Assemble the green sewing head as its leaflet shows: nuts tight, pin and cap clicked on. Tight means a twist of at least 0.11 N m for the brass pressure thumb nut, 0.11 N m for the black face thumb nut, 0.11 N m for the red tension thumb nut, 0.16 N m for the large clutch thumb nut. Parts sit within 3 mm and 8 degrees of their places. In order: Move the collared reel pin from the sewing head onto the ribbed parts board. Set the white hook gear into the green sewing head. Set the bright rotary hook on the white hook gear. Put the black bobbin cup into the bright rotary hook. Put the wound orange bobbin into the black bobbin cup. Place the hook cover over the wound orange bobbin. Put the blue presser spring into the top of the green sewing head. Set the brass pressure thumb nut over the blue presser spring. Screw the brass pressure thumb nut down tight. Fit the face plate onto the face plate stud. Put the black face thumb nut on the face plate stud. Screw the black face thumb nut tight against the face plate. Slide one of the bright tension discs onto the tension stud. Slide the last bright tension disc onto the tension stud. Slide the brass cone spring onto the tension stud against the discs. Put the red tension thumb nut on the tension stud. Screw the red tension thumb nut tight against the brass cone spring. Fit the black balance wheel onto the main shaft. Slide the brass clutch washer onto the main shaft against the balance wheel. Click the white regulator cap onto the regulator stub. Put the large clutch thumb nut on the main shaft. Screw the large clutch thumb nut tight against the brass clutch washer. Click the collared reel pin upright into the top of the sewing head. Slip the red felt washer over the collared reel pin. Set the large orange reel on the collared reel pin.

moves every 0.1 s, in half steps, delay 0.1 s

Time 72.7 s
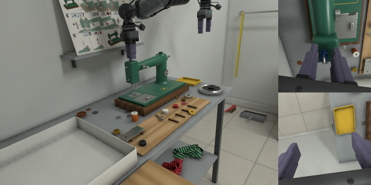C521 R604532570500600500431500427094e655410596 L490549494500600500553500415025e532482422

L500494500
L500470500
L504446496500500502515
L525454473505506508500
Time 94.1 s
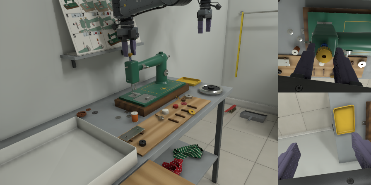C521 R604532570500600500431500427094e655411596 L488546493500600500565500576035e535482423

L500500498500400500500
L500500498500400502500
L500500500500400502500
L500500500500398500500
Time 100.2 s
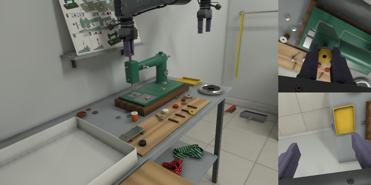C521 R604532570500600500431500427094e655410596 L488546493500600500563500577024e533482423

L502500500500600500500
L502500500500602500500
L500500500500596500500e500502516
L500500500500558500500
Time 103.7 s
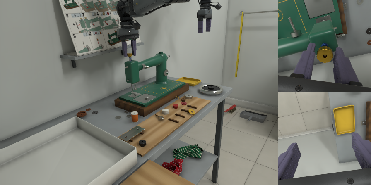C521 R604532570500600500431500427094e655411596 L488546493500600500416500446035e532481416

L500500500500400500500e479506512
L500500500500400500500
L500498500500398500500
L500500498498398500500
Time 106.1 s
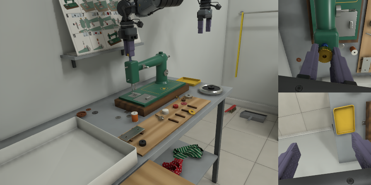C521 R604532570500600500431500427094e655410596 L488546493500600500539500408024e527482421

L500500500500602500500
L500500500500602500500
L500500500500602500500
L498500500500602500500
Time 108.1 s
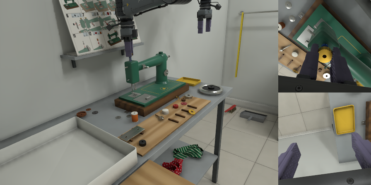C521 R604532570500600500431500427094e655410596 L488546493500600500538500593024e534482421

L502500500500602500500
L502500500500600500500
L502500500500600500500e496504519
L502500500500602500500
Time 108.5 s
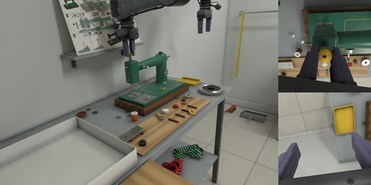C521 R604532570500600500431500427094e655411596 L488546493500600500592500539024e532483426

L500500500500594500500e496502515
L500500500500558500500
hold
hold
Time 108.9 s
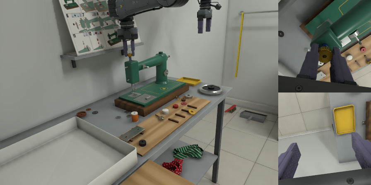C521 R604532570500600500431500427094e655410596 L488546493500600500600500494024e532483428

L500500500500500500511
hold
hold
hold
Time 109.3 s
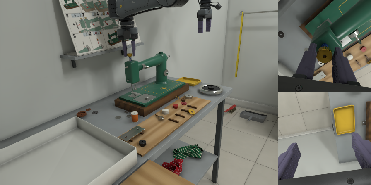C521 R604532570500600500431500427094e655411596 L488546493500600500600500494035e532483428

L500500500500492500500
L500500500500456500500
L500500500500418500500
L500500498500400500500
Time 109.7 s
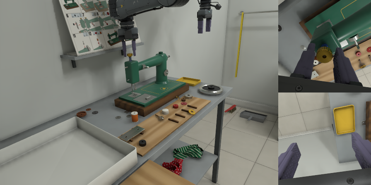C521 R604532570500600500431500427094e655411596 L488546493500600500596500527035e533483426

L500500500500398500500
L500500500500400500500
L500498500500400500500
L500500500500398500500
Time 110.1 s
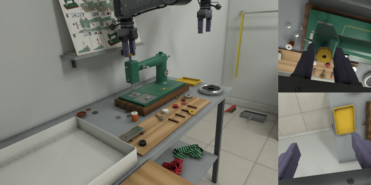C521 R604532570500600500431500427094e655410596 L488546493500600500549500587035e535482422

L500500500500398500500
L500500500500400502500
L500500500500400502500
L498500500500398500500
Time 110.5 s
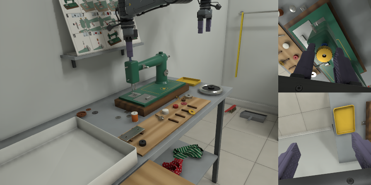C521 R604532570500600500431500427094e655410596 L488546493500600500473500596035e535481418

L500500500500398500500
L502500500500400500500
L500500498500400500500
L500500500500398500500
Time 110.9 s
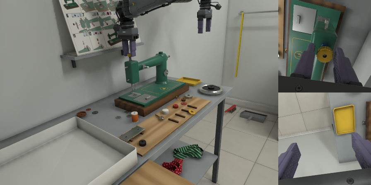C521 R604532570500600500431500427094e655410596 L488546493500600500413500549035e535480416

L500500500500398500500
L500500500500398500500
L500500500500398500500
L500500500500400500500
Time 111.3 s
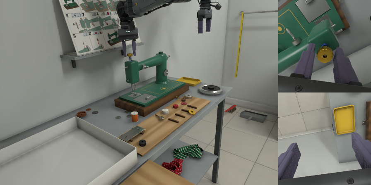C521 R604532570500600500431500427094e655410596 L488546493500600500404500473035e533480416

L498500500500400500500
L498500500500398500500
L500500500500398500500e479506512
L502500500498400500500
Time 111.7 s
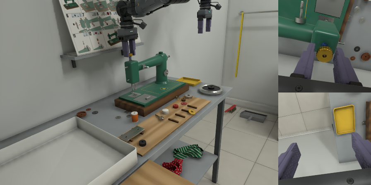C521 R604532570500600500431500427094e655411596 L488546493500600500451500413035e531481417

L500500502500406500500
L498500500500442500500
hold
L500500498
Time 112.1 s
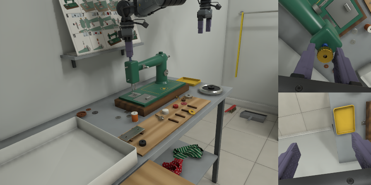C521 R604532570500600500431500427094e655411596 L488546493500600500495500400035e528482420

L500500498500500500494
hold
hold
hold
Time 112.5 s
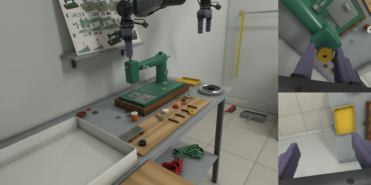C521 R604532570500600500431500427094e655411596 L488546493500600500495500400034e528482419

L502500500500502500494
hold
L500500500500500500494
hold
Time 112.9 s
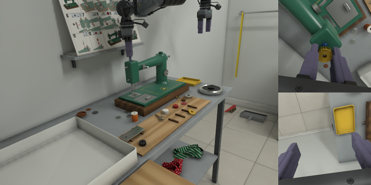C521 R604532570500600500431500427094e655411596 L488546493500600500494500400024e528482419

L500500500500506500500
L500500500500542500500
L500500500500580500500
L500500500500598500500
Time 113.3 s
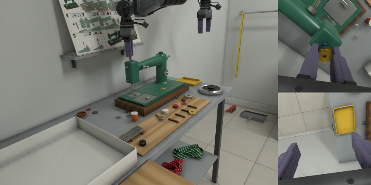C521 R604532570500600500431500427094e655411596 L488546493500600500463500407024e530482418

L500500500500600500500
L500500500498600500500
L500500500498600500500
L500500500500598500500
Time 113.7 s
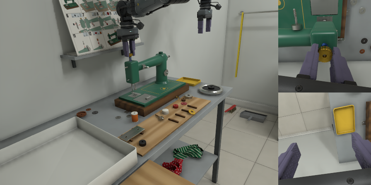C521 R604532570500600500431500427094e655411596 L488546493500600500409500459024e532481416

L500500500500598500500
L500500500500598500500
L500500500500600500500
L500500500500600500500
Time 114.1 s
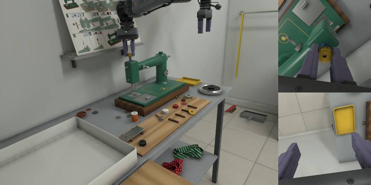C521 R604532570500600500431500427094e655411596 L488546493500600500406500534024e534480416

L500500500500598500500
L500500500500598500500
L500500500500598500500
L500500500500600500500
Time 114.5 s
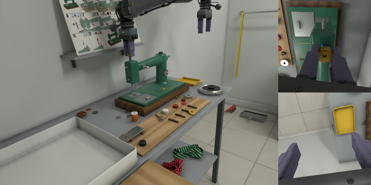C521 R604532570500600500431500427094e655411596 L488546493500600500456500590024e535481417

L500500500500600500500
L500500500500598500500
L500500500500600500500
L500500500500602500500
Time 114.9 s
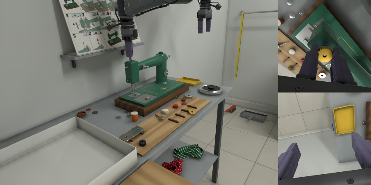C521 R604532570500600500431500427094e655411596 L488546493500600500529500596026e534481420

L500500502500602500494
L500500502500600500500
L500500502500592500500e496502515
L500500500500558500504
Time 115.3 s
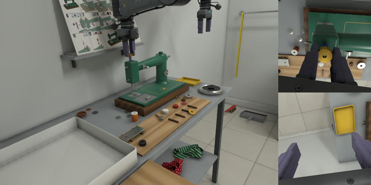C521 R604532570500600500431500427094e655411596 L488546493500600500582500557026e533482423

L502500500500522500504
L500500500
hold
hold
hold
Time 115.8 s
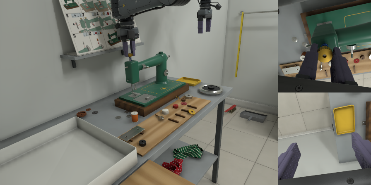C521 R604532570500600500431500427094e655411596 L488546493500600500591500542026e533482424

hold
hold
L500500500500500500513
hold
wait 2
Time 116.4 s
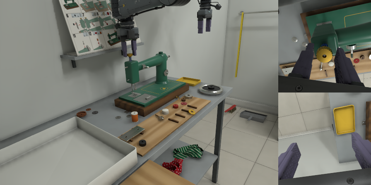C521 R604532570500600500431500427094e655411596 L488546493500600500591500542039e533482424

L502486498
L503460494
L508456479502492502519
L514476460505478506500
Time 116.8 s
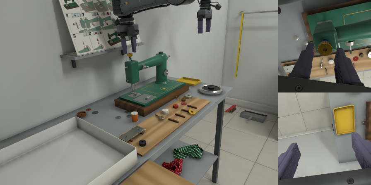C521 R604532570500600500431500427094e655411596 L489540491499600502590500544039e542481428

L516492442507468507500
L519496434509466507500
L521496437511468507500
L520498441511472507500e412434345
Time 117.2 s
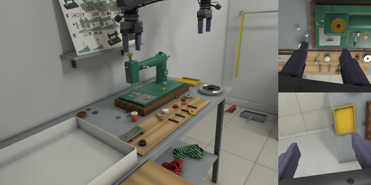C521 R604532570500600500431500427094e655410596 L493538478492599507576501565058e536474400

L518498446511476505500e392420361
L520498447511474505500e377406385
L518496448513474505500e367398410
L520498441512472503500e380400437
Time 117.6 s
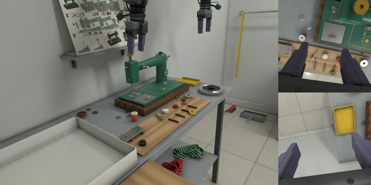C521 R604532570500600500431500427094e655410596 L497538467487599512564499577058e518460379

L519498437512470503500e423416456
L517498436513470505500
L517500436515468504500
L511502436515466504500e494454479
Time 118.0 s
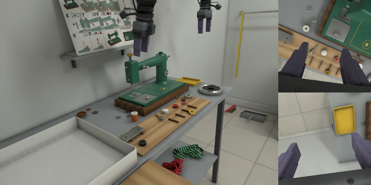C521 R604532570500600500431500427094e655410596 L502537452481596519542490590058e500438366

L507510441515468504500e479464488
L504516445517468504500e470476499
L502522449514468500500e468484504
L499528454509468495500e467490508
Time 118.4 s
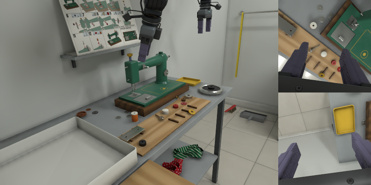C521 R604532570500600500431500427094e655410596 L504540439474594524519480596058e494432365

L497536456505468489500e469494510
L491544459500468484500
L488550461498468482500
L484554466496468482500
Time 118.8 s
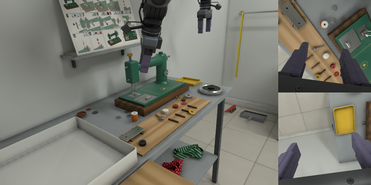C521 R604532570500600500431500427094e655410596 L502550430479596520492478597058e488431366

L481560470496468484500
L477564472496468484500
L477564474496466484500
L475564475494466485500
